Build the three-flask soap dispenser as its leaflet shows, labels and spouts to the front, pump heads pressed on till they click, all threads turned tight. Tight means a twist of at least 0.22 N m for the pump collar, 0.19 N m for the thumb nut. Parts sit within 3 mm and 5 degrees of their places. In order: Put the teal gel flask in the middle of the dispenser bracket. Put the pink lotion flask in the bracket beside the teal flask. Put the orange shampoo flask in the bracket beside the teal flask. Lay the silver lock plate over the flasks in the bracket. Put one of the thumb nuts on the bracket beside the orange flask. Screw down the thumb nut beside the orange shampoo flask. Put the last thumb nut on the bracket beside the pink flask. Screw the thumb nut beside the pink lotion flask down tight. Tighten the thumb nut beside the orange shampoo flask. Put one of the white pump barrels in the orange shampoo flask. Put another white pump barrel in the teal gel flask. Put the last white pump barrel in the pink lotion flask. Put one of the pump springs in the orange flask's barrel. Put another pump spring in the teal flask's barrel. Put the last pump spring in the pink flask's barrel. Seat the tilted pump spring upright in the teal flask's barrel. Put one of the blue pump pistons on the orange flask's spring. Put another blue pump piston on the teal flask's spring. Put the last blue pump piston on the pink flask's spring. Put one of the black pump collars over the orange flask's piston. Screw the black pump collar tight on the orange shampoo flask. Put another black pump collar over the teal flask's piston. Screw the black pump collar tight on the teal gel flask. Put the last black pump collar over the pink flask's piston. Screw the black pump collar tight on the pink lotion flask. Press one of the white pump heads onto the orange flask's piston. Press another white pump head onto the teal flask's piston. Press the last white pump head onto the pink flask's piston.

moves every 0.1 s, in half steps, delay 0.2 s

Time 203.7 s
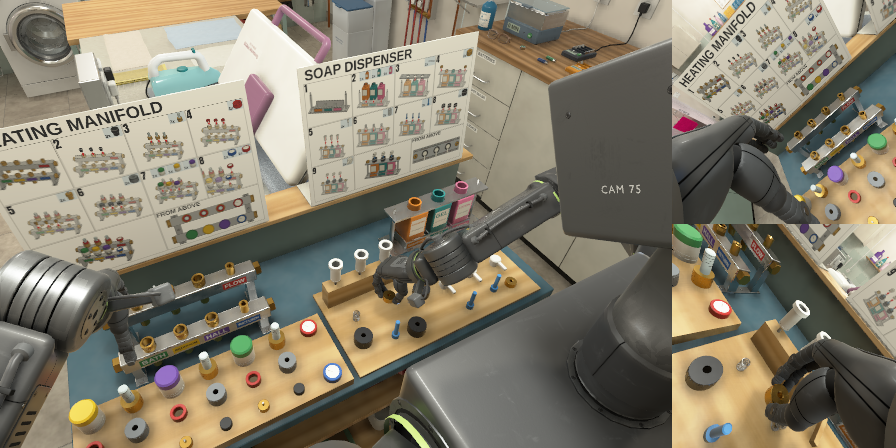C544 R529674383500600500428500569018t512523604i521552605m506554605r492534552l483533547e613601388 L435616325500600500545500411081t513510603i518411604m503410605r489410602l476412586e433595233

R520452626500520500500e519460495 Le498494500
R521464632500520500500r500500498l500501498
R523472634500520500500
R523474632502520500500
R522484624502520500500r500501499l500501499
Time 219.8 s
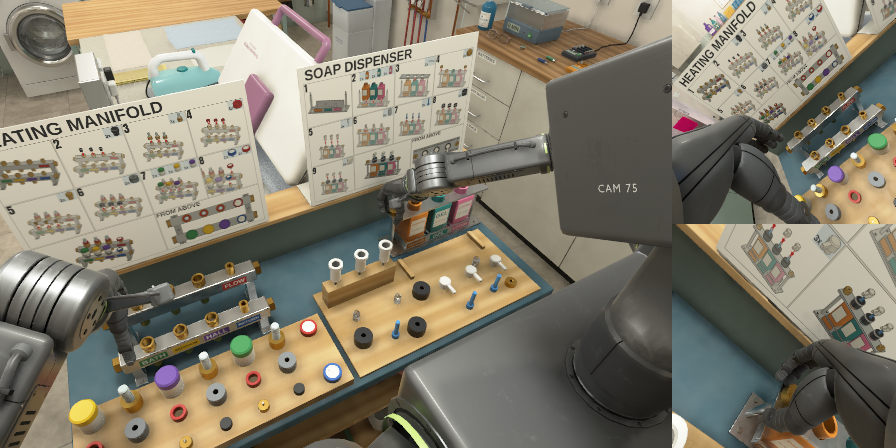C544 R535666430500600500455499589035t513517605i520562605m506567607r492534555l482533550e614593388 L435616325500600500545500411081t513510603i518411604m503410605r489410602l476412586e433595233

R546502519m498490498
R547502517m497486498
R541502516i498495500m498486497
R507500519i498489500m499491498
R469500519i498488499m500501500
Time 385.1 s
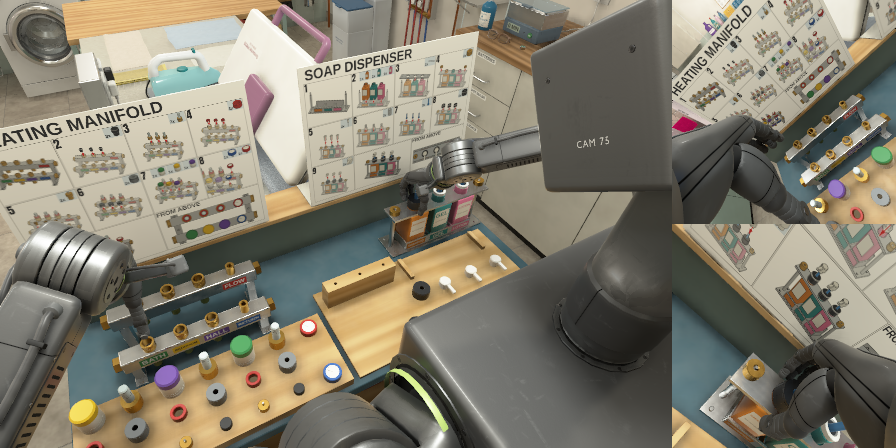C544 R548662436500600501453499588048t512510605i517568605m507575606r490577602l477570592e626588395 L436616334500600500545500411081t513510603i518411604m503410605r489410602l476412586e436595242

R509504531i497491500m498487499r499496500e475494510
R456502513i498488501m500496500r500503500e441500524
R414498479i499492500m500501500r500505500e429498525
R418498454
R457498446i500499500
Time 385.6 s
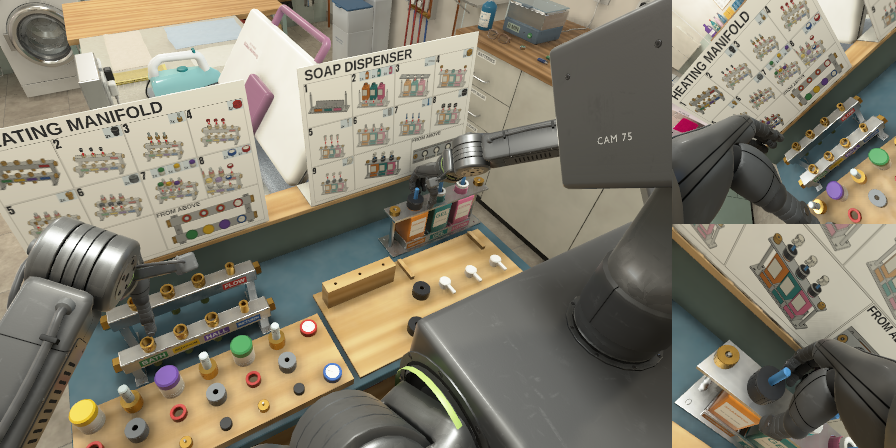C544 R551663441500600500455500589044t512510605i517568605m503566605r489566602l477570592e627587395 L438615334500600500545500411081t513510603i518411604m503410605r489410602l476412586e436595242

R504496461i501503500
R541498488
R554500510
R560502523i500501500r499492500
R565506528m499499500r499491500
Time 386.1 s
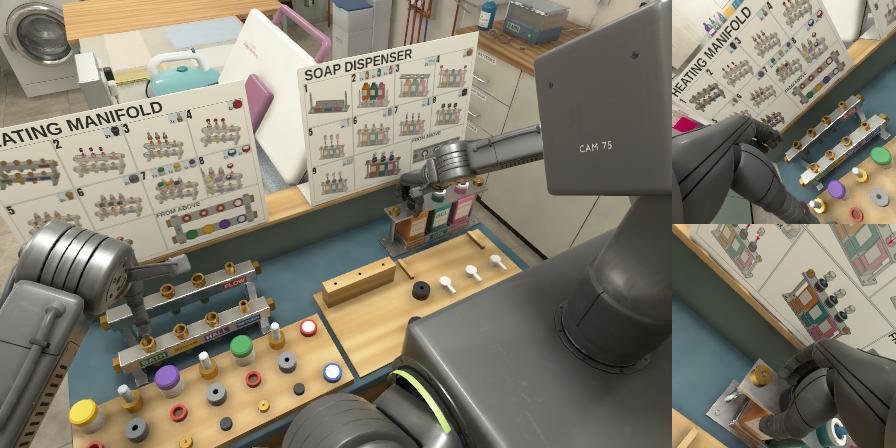C544 R545662434500600501455499589045t512510605i518567605m503568605r491576602l477570592e623587396 L437616334500600500545500411081t513510603i518411604m503410605r489410602l476412586e436596242

R572510531r499490500e534500486
R552512532m495491501e515494494
R509516533m496489501r500500501
R473516524i497493500m499495500r500503500
R467520509m500501500
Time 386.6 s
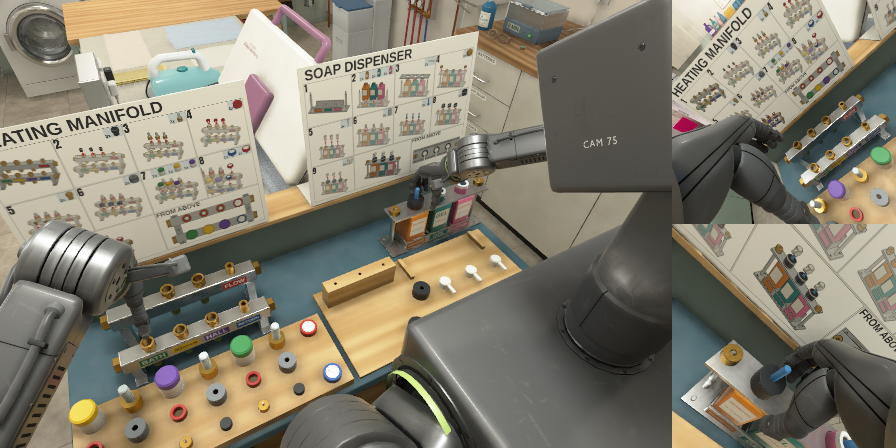C544 R554661440499600501454498589048t512510605i521572605m503568605r489565602l477570592e631587393 L437616334500600500545500411081t513510603i518411604m503410605r489410602l476412586e435595242

R476522500i498501501
R489520494i500506502m501502500
Ri500504502
Ri501502500
hold
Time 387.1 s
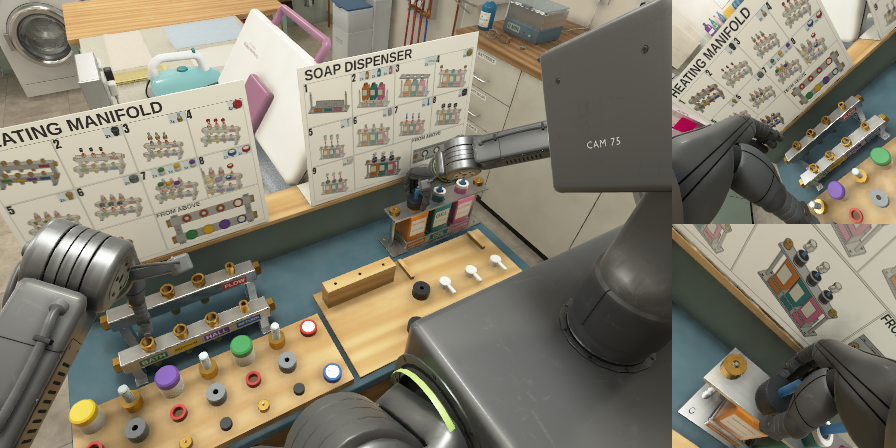C544 R549664442500600500455500589045t512510605i516567606m503568605r489569602l477570592e624588396 L437616335500600500545500411081t513510603i518411604m503410605r489410602l476412586e436595242

hold
hold
hold
hold
Rt500503500i500497500m500497500r500497500l500498500
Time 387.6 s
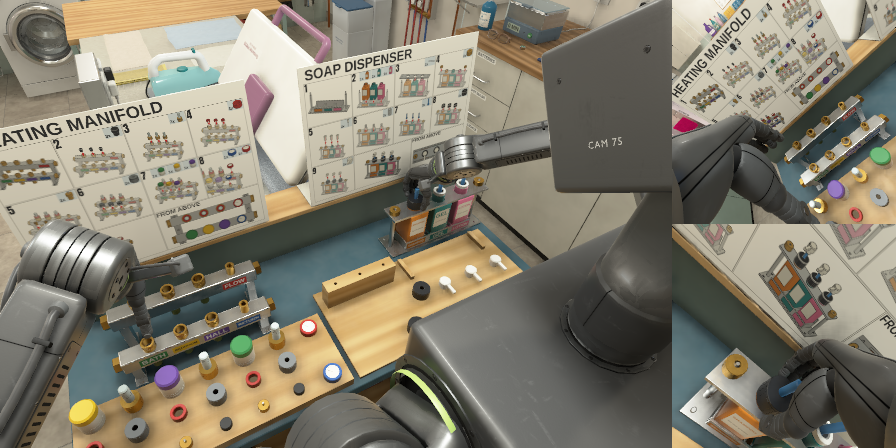C544 R549664441500600500455500589045t512510605i517568605m504568605r489569602l477570592e624588396 L437616334500600500545500411081t513510603i518411604m503410605r489410602l476412586e436595242

R502498498t500505500i500495500m500495500r500495500l500496500
Ri500495500m500495500l500496500
Rt500505500i500495500m500495500r500495500l500496500
Rt500505500i501500500m500495500r500495500l500496500
Ri500501500m500497500l500496500
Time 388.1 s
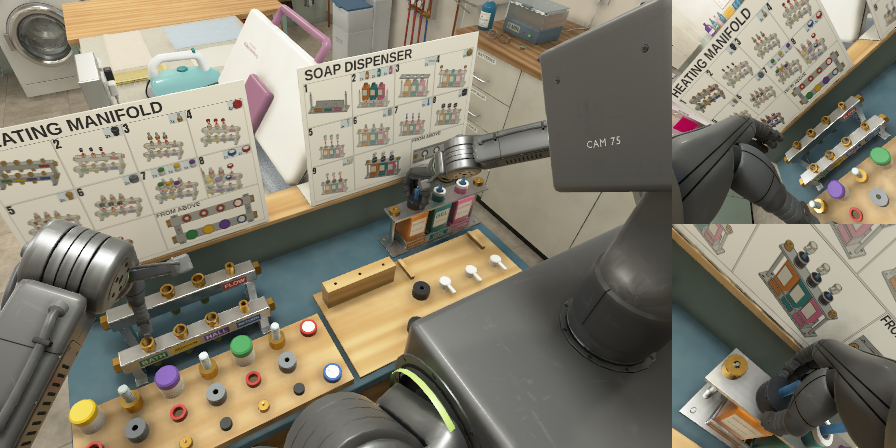C544 R549664441500600500455500589036t512514605i517564605m504563605r490564602l477566592e624588396 L437616334500600500545500411081t513510603i518411604m503410605r489410602l476412586e436595242

R502500498t501509498i500495499m500498499r500495500l500494500
Rt502519495i499489498m500495498
Rt501516496i500491498
Rt501516496i500490498m500494498
Rt501517496i500489498m500493498
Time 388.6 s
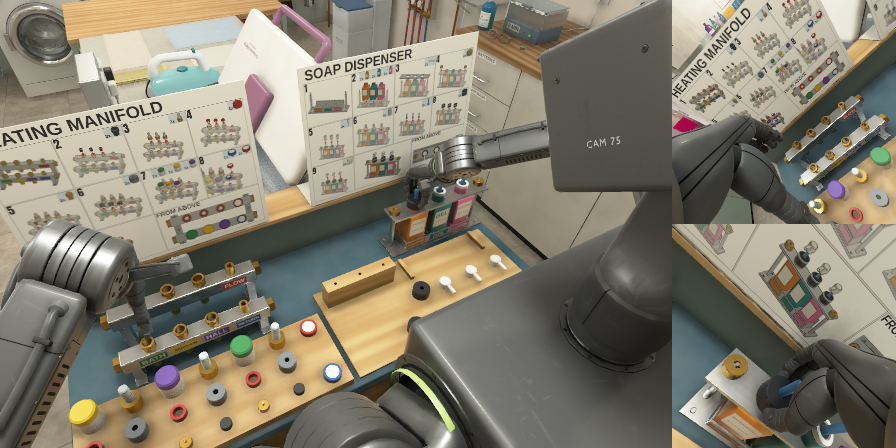C544 R549664441500600500455500589032t513518604i518563605m503562605r490557602l477559592e624588396 L437616334500600500545500411081t513510603i518411604m503410605r489410602l476412586e436595242

Rt501519495i499488498m500492498r500499500l500498500
Rt501520495
Ri499488498
R502498500500502500500t502521494i499487497m501492498
R502498500500508500500t502522494
R502500500500518500500
R502500498500524500500t502523493m500491497
R502500498500526500500t503524493i499486497
R502500498500526500500t504526491i499485496m500490497
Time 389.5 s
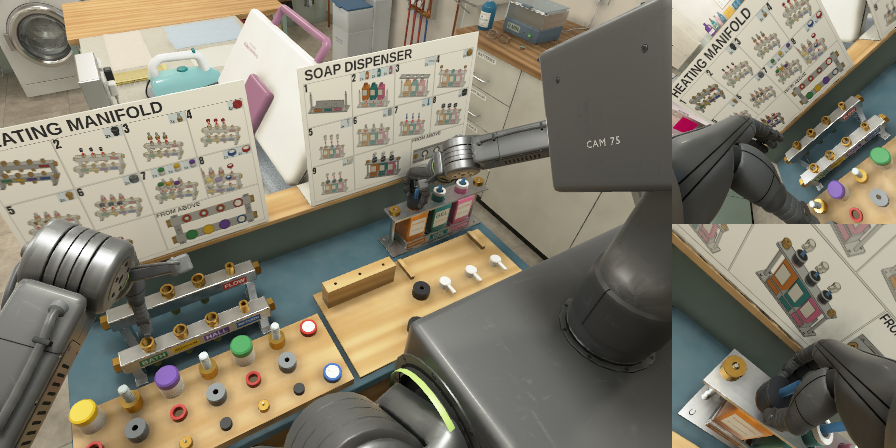C544 R549664442500600500461500592031t512518604i518562605m504562605r490556602l477557592e623588396 L437616334500600500545500411081t513510603i518411604m503410605r489410602l476412586e436595242

R502498500500526500500t506527491
R504498499500528500500
R504498499500526500500m500489497
R504500499500522500500
R504500499500516500500t511527491
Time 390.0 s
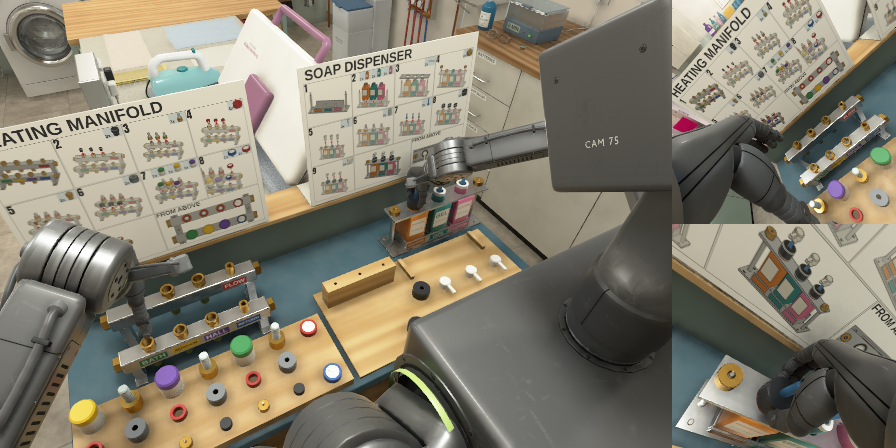C544 R549664441500600500478500597031t508518604i518562605m504562605r490556602l477557592e621589397 L437616334500600500545500411081t513510603i518411604m503410605r489410602l476412586e436595242

R504498499500512500500
R504498499500500500500
Rt513527491
hold
hold
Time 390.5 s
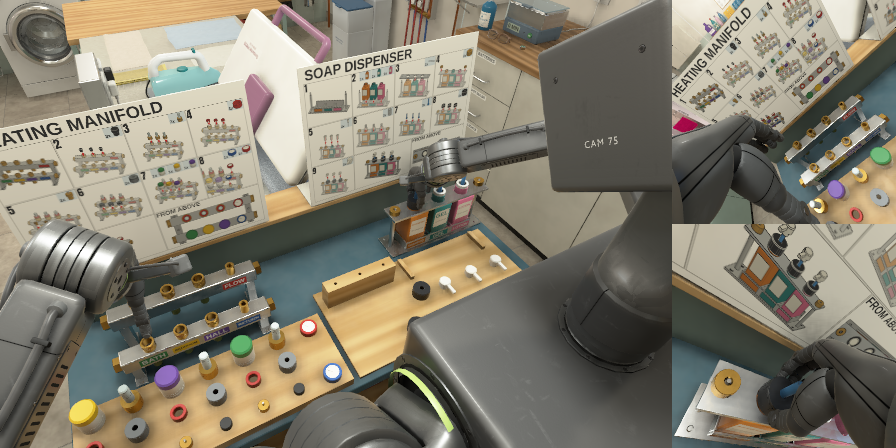C544 R549664441500600500487500599031t508518604i518561605m503562606r490556602l477557592e620590397 L437616334500600500545500411081t513510603i518411604m503410605r489410602l476412586e436595242

hold
Rt511524493i498487497m500491497
Rt505510498i499495499m500496499
Rt500499500i500501500m500501500
Rt500499500i500501500r500501500l500501500
R502500498t500499500i500502500m500502500r500503500l500503500
Rt501499500i500502500m500503500r500504500l500504500
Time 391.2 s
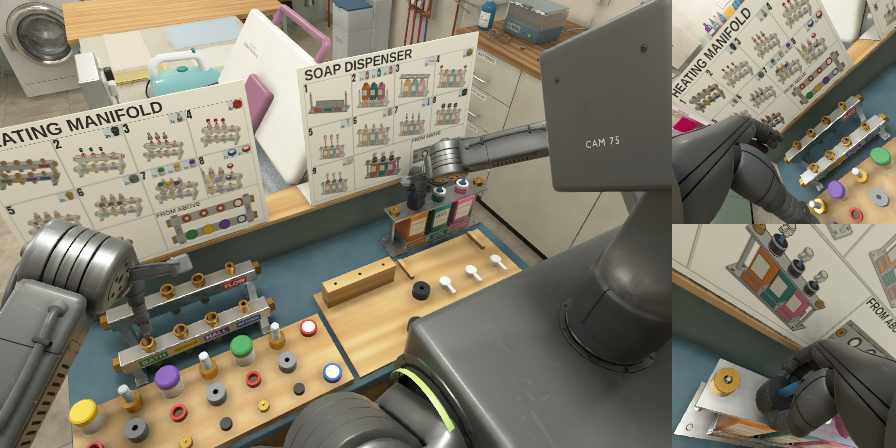C544 R549664442500600500486500599034t508516604i519563605m503563606r490556602l477557592e620590397 L437616334500600500545500411081t513510603i518411604m503410605r489410602l476412586e436595242

Rt501496500i500504500m500505500r500506500l500506500
Rt503489500i500510500m500509500r500512500l500514500
Rt503489500i499510500m500508500r500513500l500514500
Rt503493500i499506500m500505500r500510500
Rt502498500i499501500
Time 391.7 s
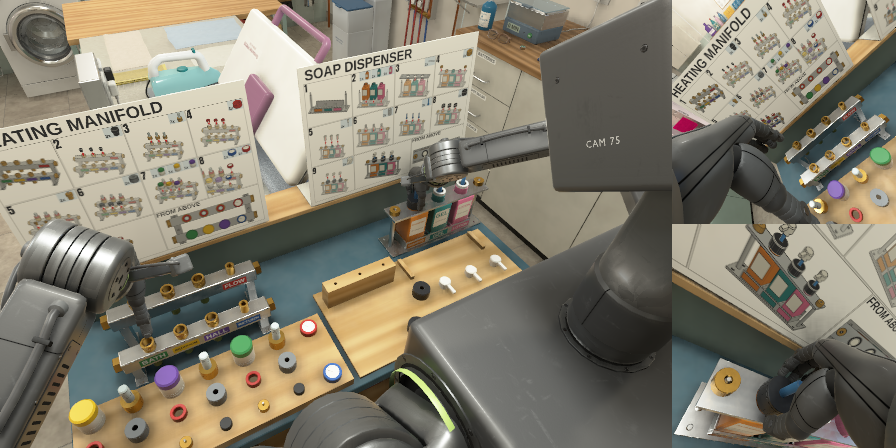C544 R549664442500600500487500599049t510509604i519570605m503571606r490566602l477569593e620590397 L437616334500600500545500411081t513510603i518411604m503410605r489410602l476412586e436595242

hold
R502496498i500499500
R502476498500498500500
R502450498500496500500
R502420489500492500500
R500400476500488500500e526454488
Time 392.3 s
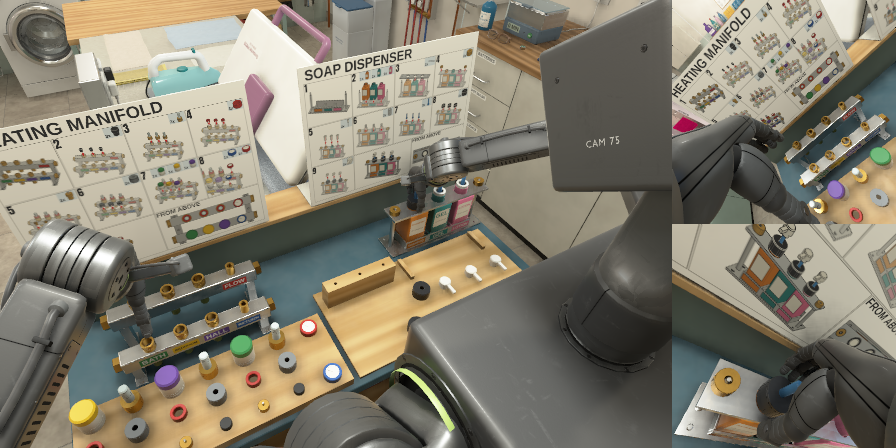C544 R549663441500600500486500599056t512505604i518573605m503574606r489573602l477574592e620589397 L437616334500600500545500411081t513510603i518411604m503410605r489410602l476412586e436595242

R497434444500486500500e528464487
R496490412500486500500
R495540389500486500500
R493562382498486500500
R493568378498486500500
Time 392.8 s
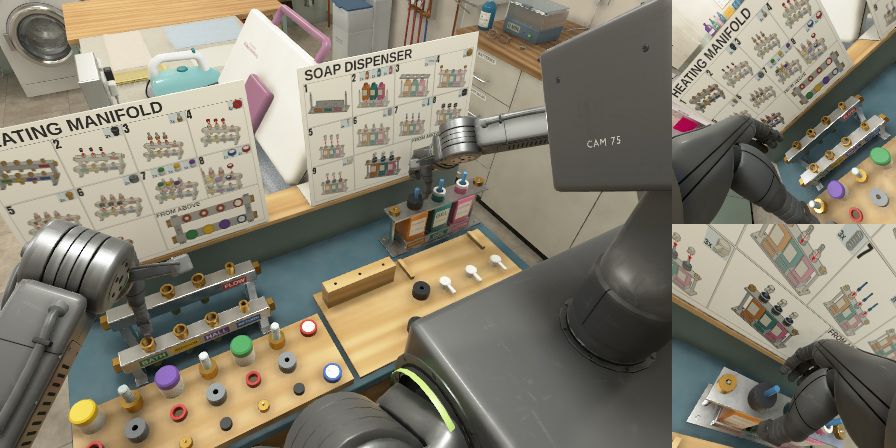C544 R548650431500600501477499597055t512505604i518573605m503574606r489573602l477574592e626584395 L437616334500600500545500411081t513510603i518411604m503410605r489410602l476412586e436595242

R493570378498486500500e481532509
R493568378500488500500
R493568378500488500500
R493568378498488500500
R493568380498486500500e449560510
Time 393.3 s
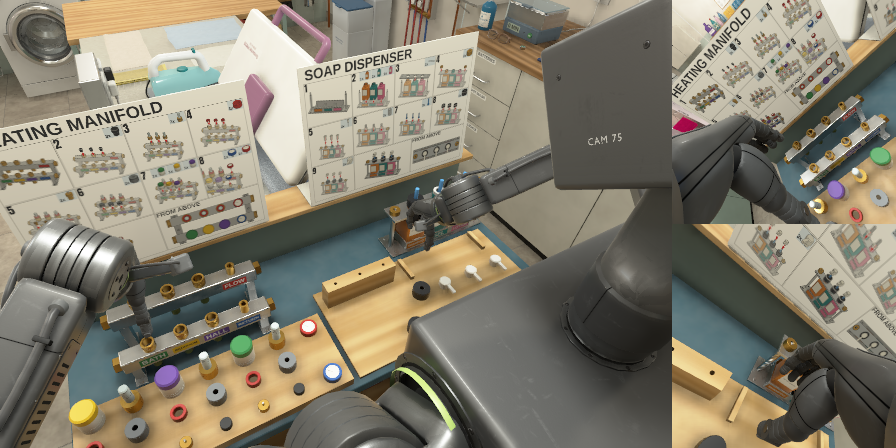C544 R547663407500600501468499595055t512505604i518573605m503574606r489573602l477574592e624590396 L437616334500600500545500411081t513510603i518411604m503410605r489410602l476412586e436595242

R491568382498486500500e421546513
R492568386498488500500e373506518
R494562412500490500500e368492513
R499554441500492500500e397496504
R502538471e447508498
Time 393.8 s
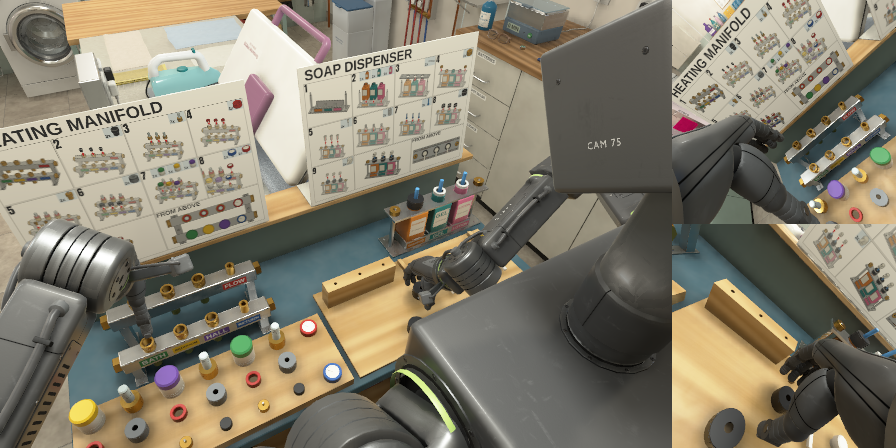C544 R544679381500600500459500591055t512505604i518573605m503574606r489573602l477574592e608600399 L437616334500600500545500411081t513510603i518411604m503410605r489410602l476412586e436595242

hold
hold
R504500499
hold
R500498498500498500500
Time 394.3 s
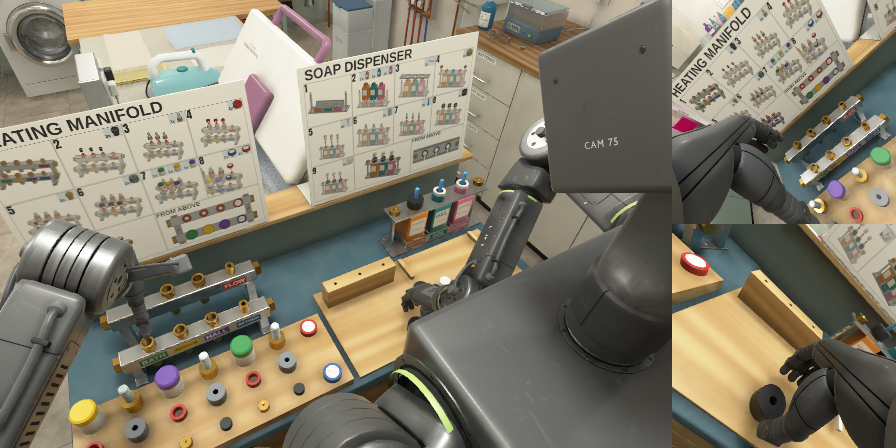C544 R544687373500600500456500590055t512505604i518573605m503574606r489573602l477574592e595600399 L437616334500600500545500411081t513510603i518411604m503410605r489410602l476412586e436595242

hold
R504504499t500505500i500495500m501495499r500495500l500497500
R506520499500498500500t500506500l500497500
R506530499i500495500m500495500r500495500l499498499
R504530499t500505500i500495500m500495500r500495500
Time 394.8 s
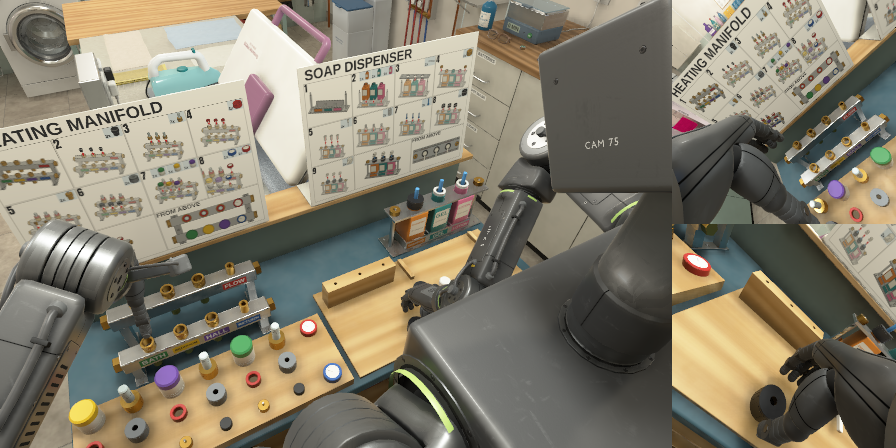C544 R544687373500600500455500589054t512506604i518572605m503573605r490572602l477573592e595600399 L437616334500600500545500411081t513510603i518411604m503410605r489410602l476412586e436595242

R502520500t500504500i500495500m500495500r500495500
Rt500504500i500495500m500495500r500495500l500497499
Rt500504500i500495500m500495500r500495500l500494500
R504500499t500504500i500495500m500495500r500495500l500494500
Rt500499500i500495500m500495500r500495500l500494500
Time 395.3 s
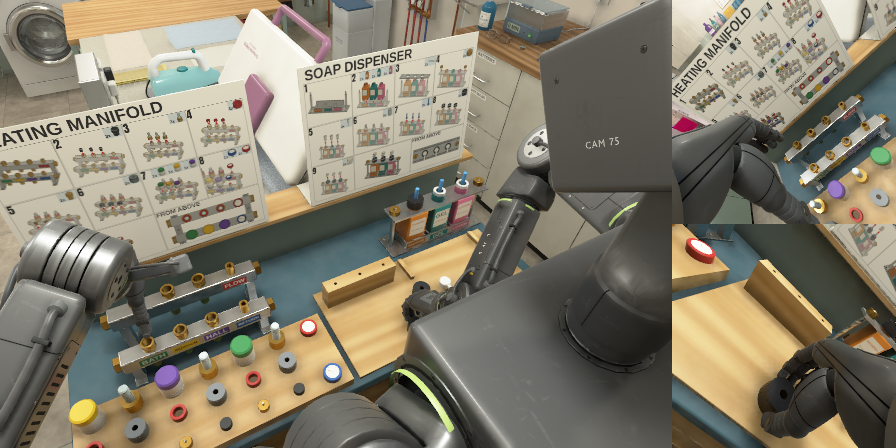C544 R544692373500600500455500589036t512514604i518563605m503564605r490563602l477568591e595604399 L437616334500600500545500411081t513510603i518411604m503410605r489410602l476412586e436595242

Rt500502500i500499500m500499500r500496500l500493500
R503492506t501509499i500498500e498486502
R507472517t501516497i500496499m500499499e511466504
R512450541t501516497i500494499m500497499
R521434570t501515497i499490498m500493498r500499500l500499500e583434503
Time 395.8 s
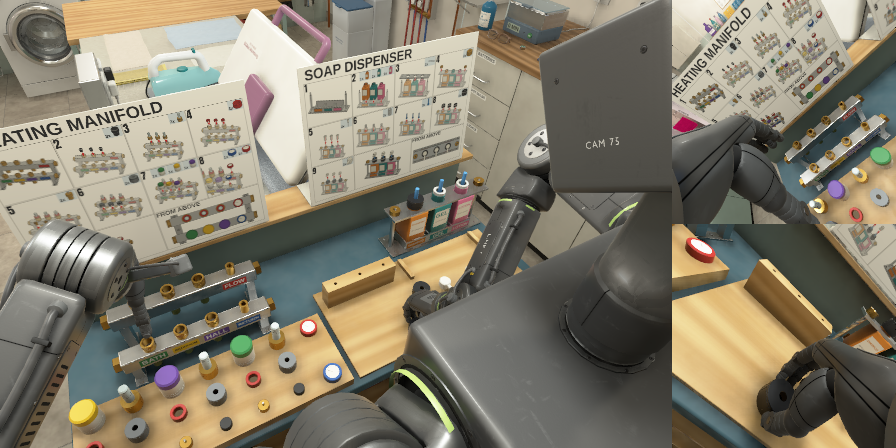C544 R544691374500600500455500589033t513516604i518561606m503562606r490557602l477559591e595602399 L437616334500600500545500411081t513510603i518411604m503410605r489410602l476412586e436595242

R527428595r500498500l500498500e625442494
R531426608500500500500e643460479
R534426612e641478468
R532426614e626486462
R532428614e603498459
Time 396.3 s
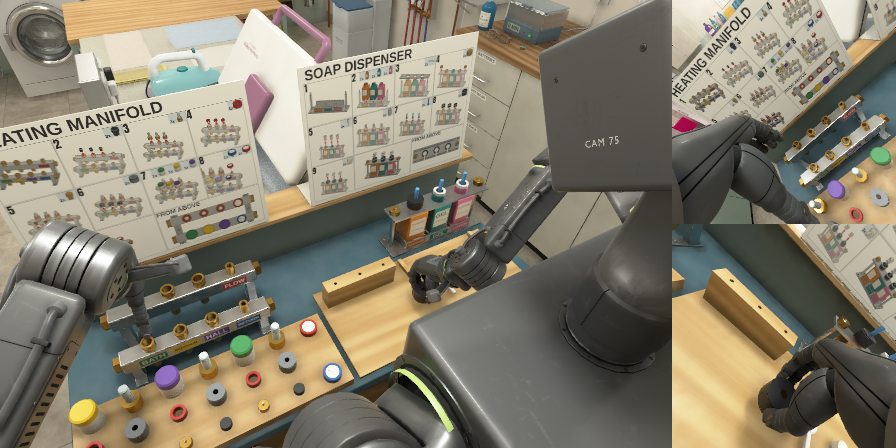C544 R549677392500600500455500589032t513517604i517561606m503562605r490555602l477557592e620591397 L437616334500600500545500411081t513510603i518411604m503410605r489410602l476412586e436595242

R533428616e581490463
R533428616e556480471
R532426614e537470478
R530426613e518464487
R532428612
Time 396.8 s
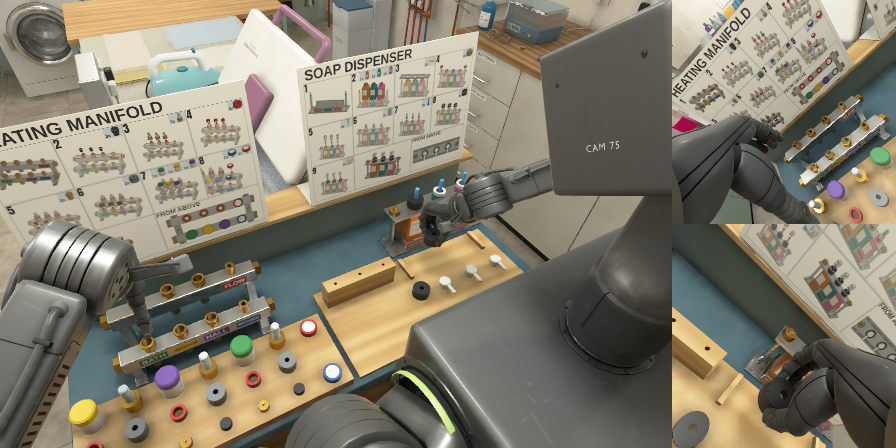C544 R555663415500600500455500589032t513517604i517561606m503562605r490555602l477556592e636589390 L437616334500600500545500411081t513510603i518411604m503410605r489410602l476412586e436596242

R532434614
R533452616
R528480603
R519514568
R511534533
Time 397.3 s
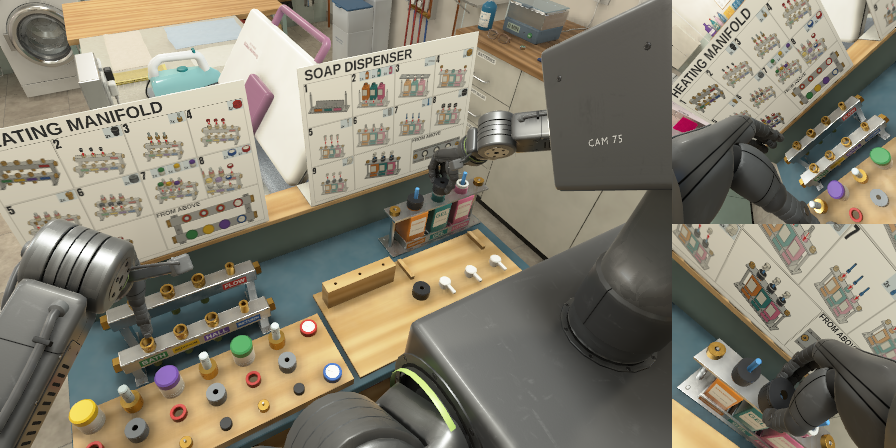C544 R562648443500600500455500589032t513517604i517561606m503562605r490555602l477556592e637582389 L437616334500600500545500411081t513510603i518411604m503410605r489410602l476412586e436595242

R505530507t500514497
R502514500
hold
hold
hold
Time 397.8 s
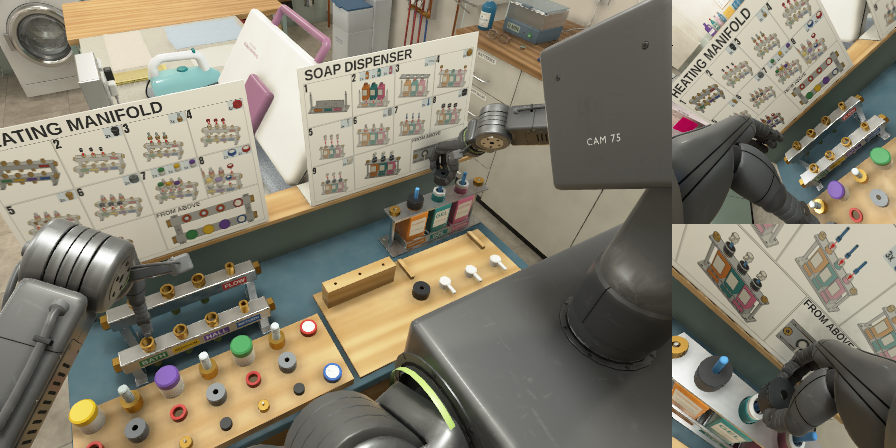C544 R564652450500600500455500589032t512517604i517561606m503562605r490555602l477556592e636584390 L437616334500600500545500411081t513510603i518411604m503410605r489410602l476412586e436595242

hold
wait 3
R501508496
R501516494498500502500
R501520496
R502518498
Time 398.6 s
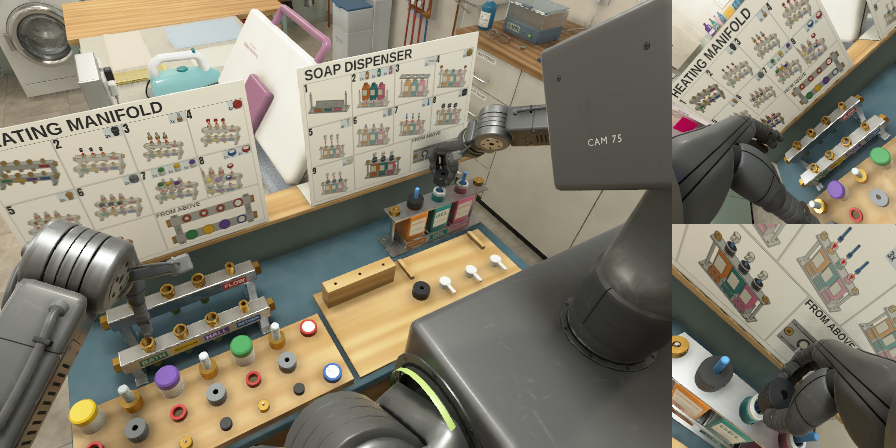C544 R564653450500600500455500589032t512517604i517561606m503562605r490555602l477556592e636585390 L437616334500600500545500411081t513510603i518411604m503410605r489410602l476412586e436595242

R502520498e489500506
R502522498e489500506
R502524498e491508506
R502524498e491508506
R502518498e491506506
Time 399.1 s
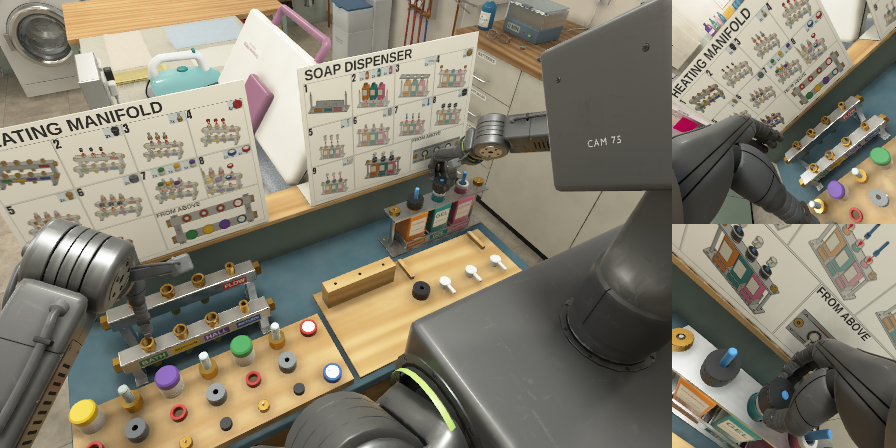C544 R564658449499600499455500589032t512517604i517561606m503562605r490555602l477556592e634586391 L437616334500600500545500411081t513510603i518411604m503410605r489410602l476412586e436595242

R502510498e496508503
R502504498e496508503
Re500502500
hold
hold
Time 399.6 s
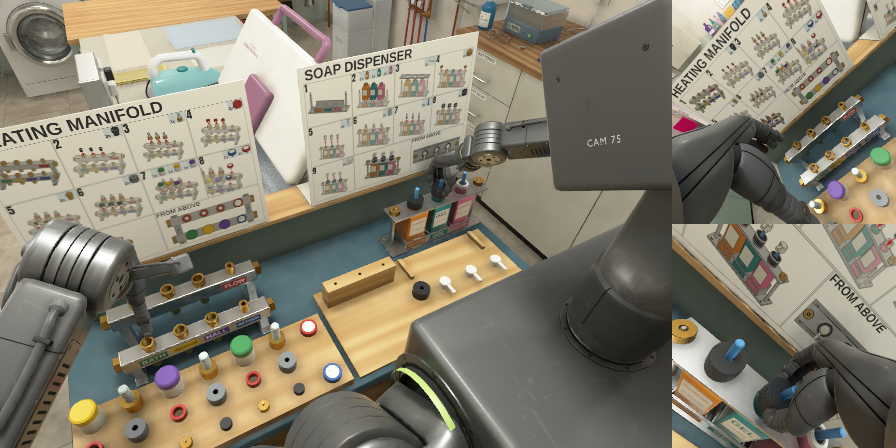C544 R564661449499600499455500589032t512517604i517561606m503562605r490555602l477556592e634587391 L437616334500600500545500411081t513510603i518411604m503410605r489410602l476412586e436595242

hold
Rt500511498i500493498m501495499
Rt500504500i500498500m500498500
Rt500499500i500501500m500501500r500501500l500501500
Rt500499500i500502500m500501500r500502500l500502500
Rt500499500i500502500m500502500r500503500l500503500
Rt500498500i500502500m500503500r500503500l500503500
Rt500495500i500506500m500506500r500507500l500507500
Rm500504500r500510500l500508500
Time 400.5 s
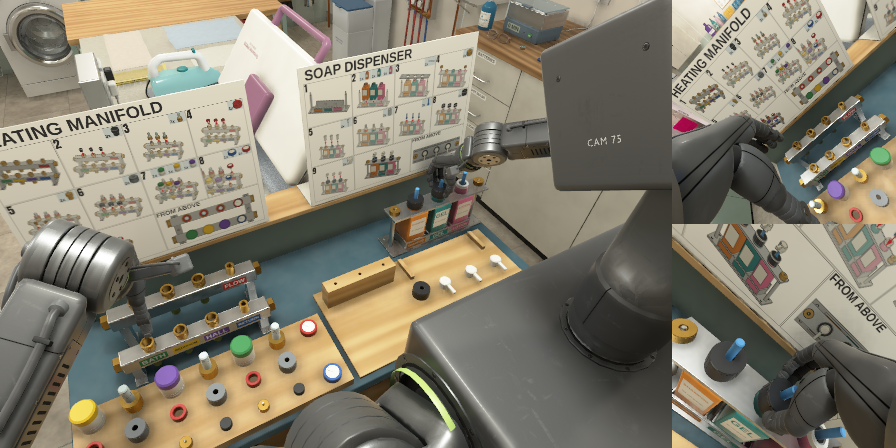C544 R564661449499600500455500589037t512514605i518563606m503564606r490558602l477559592e634587391 L437616334500600500545500411081t513510603i518411604m503410605r489410602l476412586e436595242

Rt501497500r500509500l500507500
Ri500501500l500505500
R497498496l500504500
R473498482
R452500467502500498500
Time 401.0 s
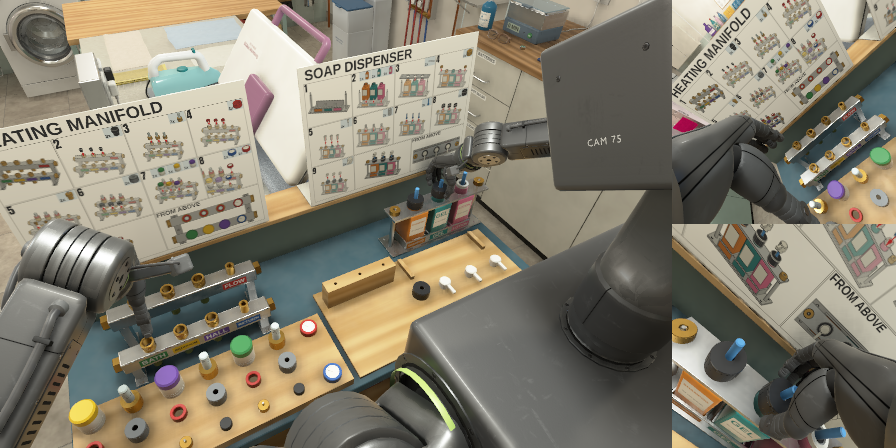C544 R564661449499600499455500589046t512510605i518568606m503568606r490568602l477568592e634587391 L437616334500600500545500411081t513510603i518411604m503410605r489410602l476412586e436595242

R463500455
R491500457
R525498476
R544500499
R555500516r499495500
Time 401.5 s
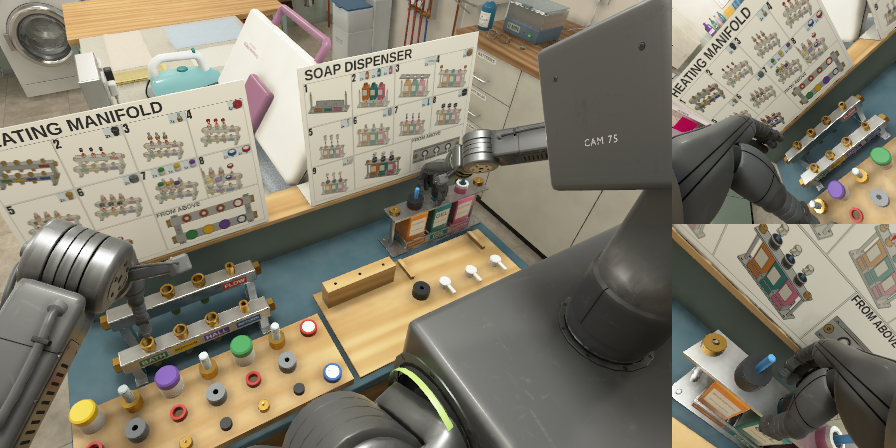C544 R558661443500600500455500589046t513510605i518568606m503568606r490572602l477570592e632587392 L437616334500600500545500411081t513510603i518411604m503410605r489410602l476412586e436595242

R560502523r499490500
R565502524m500494499r499488500
R558502523m499489499r499489499
R522500525i498491500m500489499r499498500
R475500524i498488500m500495499r500502500
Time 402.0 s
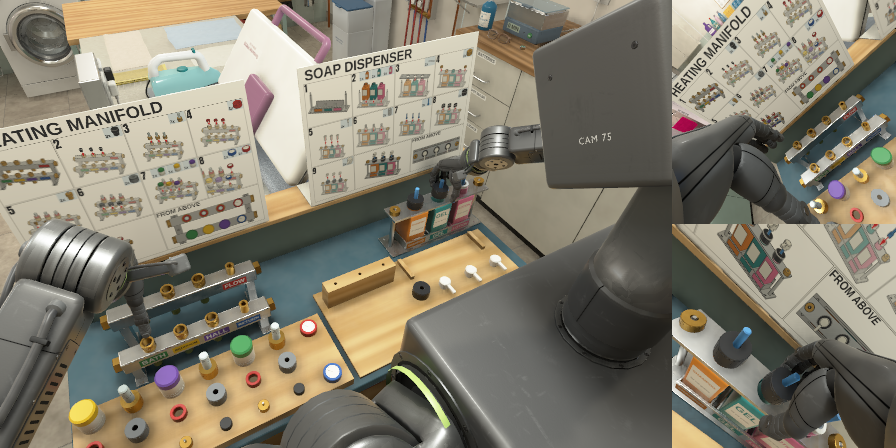C544 R568662447500600500454500589053t513510605i519577605m504573606r490567602l477570592e639588389 L437616334500600500545500411081t513510603i518411604m503410605r489410602l476412586e436595242

R429500499i499490499m500501500r500504500
R412500467i500494499
R439500447i500499500r500501500
R482498450i500503501
R524498474
